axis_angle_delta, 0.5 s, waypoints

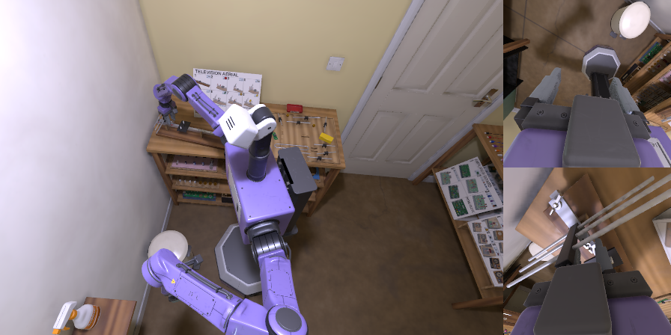R 353 -699 107, 0 0 -100, -77 -64 0, 30. L 380 251 323, 0 0 -100, 0 -100 0, 94. Base. Camera 234 446 1233, -19 -52 -83, -96 26 6

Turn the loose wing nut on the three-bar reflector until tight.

right position: 0.0 0.0 0.0; rotation: 0.00 0.00 1.00 22.6; gripper: 0.9
left position: 0.0 0.0 0.0
base: 0.0 0.0 0.0
